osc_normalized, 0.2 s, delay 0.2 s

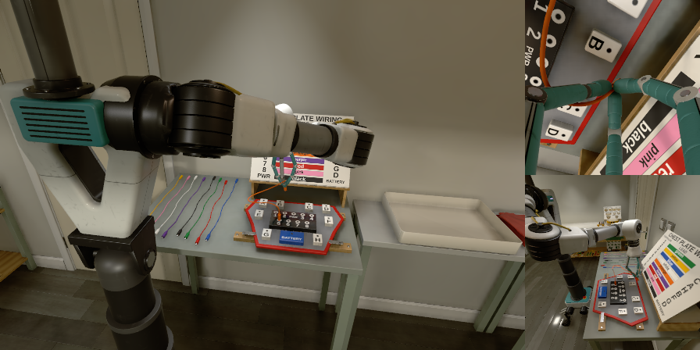R 616 -315 981, 13 -10 -99, 99 -3 13, 3, tips 0 -8 200, 7 4 200, -5 6 199. Base. Camera -415 -365 1549, 88 12 -46, 14 -99 2

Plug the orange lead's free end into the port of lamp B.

[-0.007, 0.013, -0.040, 0.021, 0.123, -0.013, 1.00, 0.000, 0.000, 0.000, 0.000, 0.000, 0.000, 0.000, 0.000, 0.000, 0.000, 0.000, 0.000]
